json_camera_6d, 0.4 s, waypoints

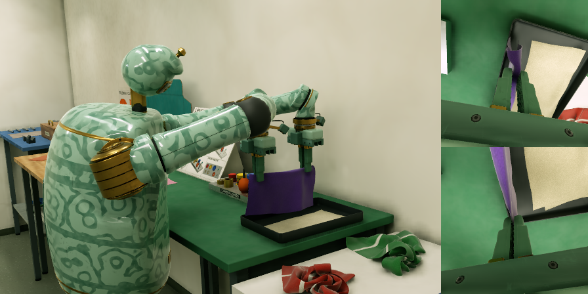R 110 86 1471, 5 98 19, 54 13 -83, 2. L 260 62 1558, 5 98 18, 54 12 -83, 9. Base. Camera 1336, -5 -98 -17
{"right": {"position": [0.110, 0.086, 1.471], "rotation": [0.842, -0.141, 0.520, 0.537, 0.131, -0.834], "gripper": 0.002}, "left": {"position": [0.260, 0.062, 1.558], "rotation": [0.840, -0.142, 0.523, 0.539, 0.124, -0.833], "gripper": 0.009}, "base": [0.000, 0.000, 0.000]}

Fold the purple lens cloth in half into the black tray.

{"right": {"position": [0.118, 0.116, 1.465], "rotation": [0.842, -0.143, 0.520, 0.538, 0.180, -0.823], "gripper": 0.000}, "left": {"position": [0.268, 0.093, 1.551], "rotation": [0.840, -0.148, 0.522, 0.541, 0.172, -0.823], "gripper": 0.005}, "base": [0.000, 0.000, 0.000]}
